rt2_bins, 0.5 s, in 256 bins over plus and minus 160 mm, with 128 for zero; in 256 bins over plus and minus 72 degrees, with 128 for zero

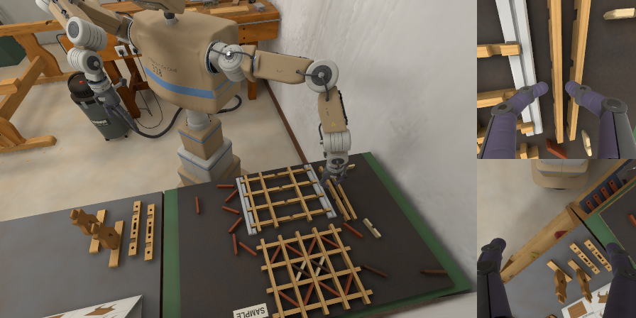R 345 -24 338, 0 0 -100, 0 100 0, 126, tips 0 -74 146, 0 74 147. L 9 746 73, -18 16 -97, -68 69 24, 21, tips 0 19 146, 0 -19 146. Base. Camera 609 697 881, -50 -36 -79, -54 84 -4

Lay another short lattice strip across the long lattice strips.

0 128 128 128 128 128 128 0 128 128 128 128 128 128 124 132 119 129 128 127 226 128 125 128 128 131 128 128 128 128
